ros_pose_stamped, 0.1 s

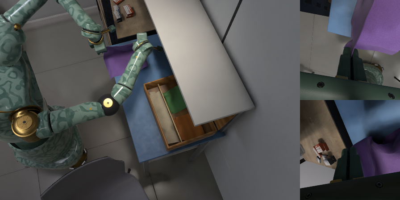R 745 10 95, 26 64 -72, -28 -67 -69, 2. L 554 57 95, 16 15 -97, -15 -97 -18, 2. Base. Camera 437 -703 1144, 18 35 -92, 89 -45 0
right_pose: {position: {x: 0.7451, y: 0.0104, z: 0.0952}, orientation: {x: -0.910, y: 0.181, z: -0.068, w: 0.366}}
right_gripper: {position: 0.0024}
left_pose: {position: {x: 0.5536, y: 0.0566, z: 0.0953}, orientation: {x: -0.990, y: 0.082, z: -0.075, w: 0.083}}
left_gripper: {position: 0.0020}
base: {forward: 0.0000, left: 0.0000, turn_left: 0.000}

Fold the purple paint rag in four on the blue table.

right_pose: {position: {x: 0.7434, y: -0.0036, z: 0.0806}, orientation: {x: -0.919, y: 0.179, z: -0.061, w: 0.347}}
right_gripper: {position: 0.0015}
left_pose: {position: {x: 0.5516, y: 0.0393, z: 0.0794}, orientation: {x: -0.987, y: 0.084, z: -0.078, w: 0.115}}
left_gripper: {position: 0.0019}
base: {forward: -0.0002, left: 0.0000, turn_left: 0.000}
